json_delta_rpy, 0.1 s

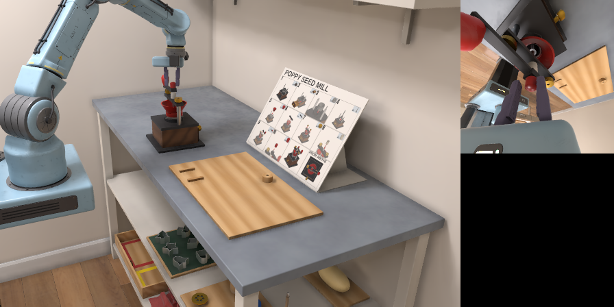R 546 235 219, -7 -13 -99, 89 -46 -1, 26. Camera 16 -1249 644, 41 82 -40, 90 -44 2

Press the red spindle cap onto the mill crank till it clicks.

{"arm": {"position": {"x": 0.7, "y": 0.1, "z": 2.6}}}
